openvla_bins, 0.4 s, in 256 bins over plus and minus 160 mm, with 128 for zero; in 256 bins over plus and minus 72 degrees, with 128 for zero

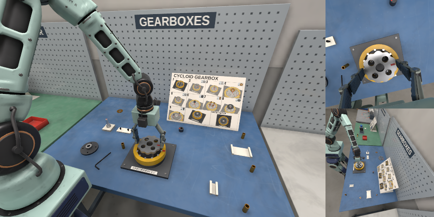R -60 152 668, 3 84 54, 97 11 -24, 105. Base. Camera 584, -3 -84 -54

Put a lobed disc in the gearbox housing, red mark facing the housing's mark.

128 134 132 128 128 128 175 128 128 128
